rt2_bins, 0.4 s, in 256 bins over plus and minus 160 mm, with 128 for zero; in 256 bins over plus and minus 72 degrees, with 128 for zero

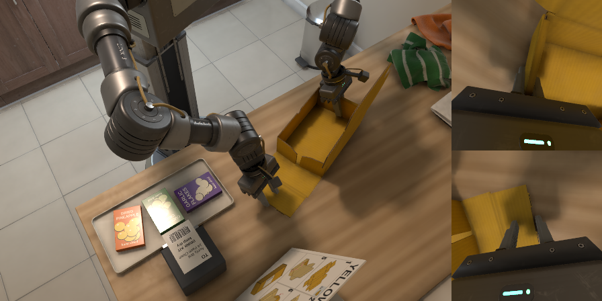R 563 -260 883, 36 7 -93, 0 -100 -8, 36. L 572 121 881, 36 1 -93, 1 -100 -1, 9. Base. Camera 789 -677 1825, -37 41 -83, 79 61 -5

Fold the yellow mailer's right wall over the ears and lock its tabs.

0 128 135 122 128 128 128 172 128 128 128 128 128 128 238 128 128 128
